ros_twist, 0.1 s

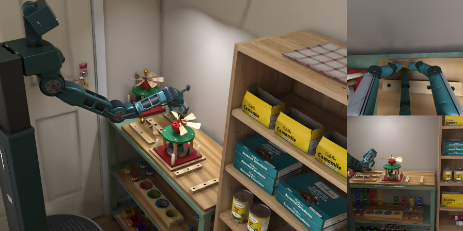R 747 -102 69, 49 5 -87, -56 -74 -36, 19, tips 0 -18 152, 15 9 152, -15 9 152. Base. Camera -644 -1562 1193, 59 64 -50, 75 -66 4

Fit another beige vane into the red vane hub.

twist: {linear: {x: 0.038, y: 0.005, z: -0.064}, angular: {x: 0.00, y: 0.00, z: 0.00}}
gripper: {position: 0.019}
thumb: {thumb_x: 0.000, thumb_y: 0.000, thumb_z: 0.000}
index: {index_x: 0.000, index_y: 0.000, index_z: 0.000}
middle: {middle_x: 0.000, middle_y: 0.000, middle_z: 0.000}
cmd_vel: {linear: {x: 0.000, y: 0.000}, angular: {z: 0.00}}
